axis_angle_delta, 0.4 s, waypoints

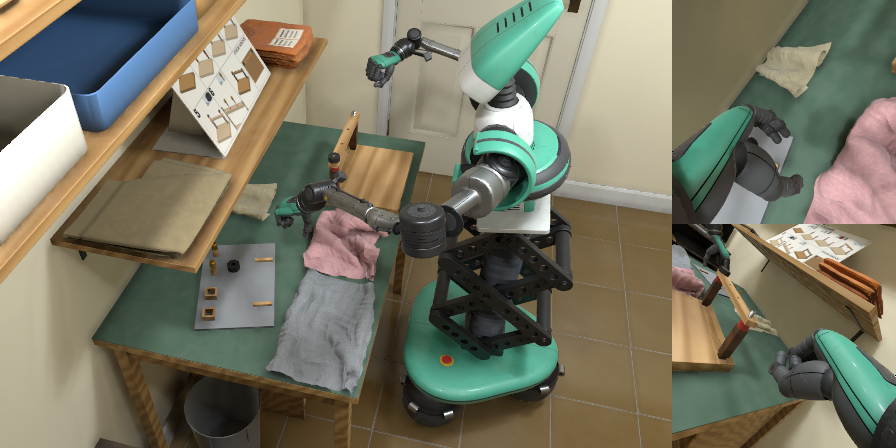R 477 -417 163, 31 41 -86, 53 68 51, 0, tips 35 65 102, 20 42 64, 5 40 64, -10 38 59, -22 37 55. L 550 251 99, 0 -1 -100, -91 42 0, 52, tips 15 -13 124, 24 -80 125, 6 -80 126, -10 -40 66, -22 -39 59. Base. Camera 133 1469 1286, 18 -72 -67, -97 -25 0

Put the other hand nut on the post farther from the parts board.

right thumb: 0.0 0.0 0.1; index: 0.0 0.0 0.0; middle: 0.0 0.0 0.0; ring: 0.0 -0.1 0.0; little: 0.0 0.0 0.0
left position: 4.8 5.9 -3.2; rotation: 0.04 -0.01 1.00 13.2; thumb: 0.0 0.0 0.0; index: 0.0 0.0 0.0; middle: -0.1 0.0 0.0; ring: 0.0 -0.1 0.0; little: 0.0 0.0 0.0
base: 0.0 0.0 0.0
